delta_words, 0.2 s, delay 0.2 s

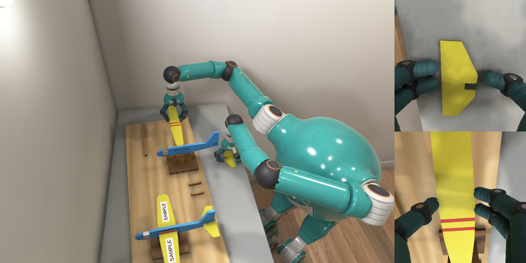R -97 900 1021, 1 100 -3, 98 -1 20, 42, tips 0 -35 145, 12 24 146, -12 25 146. L 156 1015 858, 1 100 0, -99 1 -10, 50, tips 0 35 132, 12 -32 131, -12 -32 131. Base. Camera 1022, 0 70 72, 100 -1 0

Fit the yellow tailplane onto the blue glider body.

R close 3t500501500i500499500m500498500 L right 1 down 4 cw 1 close 2t500498497i500500500m500500499 B500500500
